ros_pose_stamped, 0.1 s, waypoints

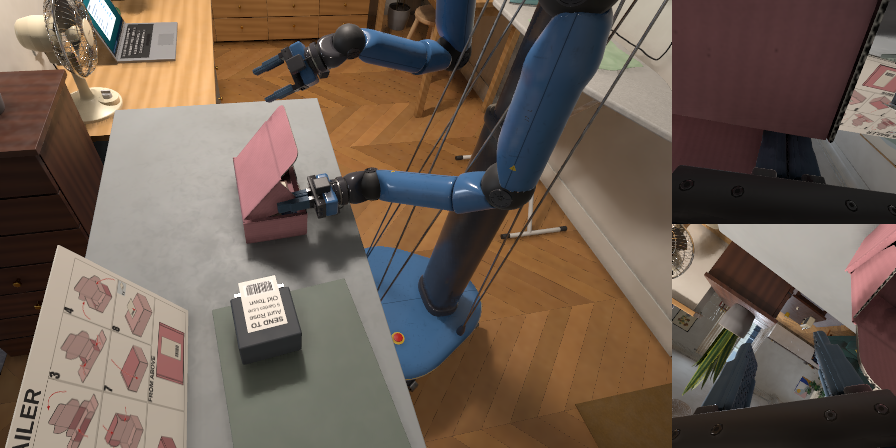R 477 -182 261, 88 -6 -48, -31 70 -65, 59. L 472 71 107, 99 10 -7, -10 99 -4, 6. Base. Camera 533 745 833, -18 -62 -76, -98 20 7
right_pose: {position: {x: 0.4768, y: -0.1825, z: 0.2612}, orientation: {x: -0.321, y: 0.797, z: -0.222, w: 0.462}}
right_gripper: {position: 0.0590}
left_pose: {position: {x: 0.4718, y: 0.0710, z: 0.1071}, orientation: {x: -0.051, y: 0.730, z: 0.018, w: 0.682}}
left_gripper: {position: 0.0060}
base: {forward: 0.0000, left: 0.0000, turn_left: 0.000}

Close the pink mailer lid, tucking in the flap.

right_pose: {position: {x: 0.4904, y: -0.1469, z: 0.2826}, orientation: {x: -0.452, y: 0.763, z: -0.230, w: 0.401}}
right_gripper: {position: 0.0620}
left_pose: {position: {x: 0.4723, y: 0.0715, z: 0.1073}, orientation: {x: -0.052, y: 0.731, z: 0.019, w: 0.680}}
left_gripper: {position: 0.0000}
base: {forward: 0.0002, left: 0.0007, turn_left: 0.000}
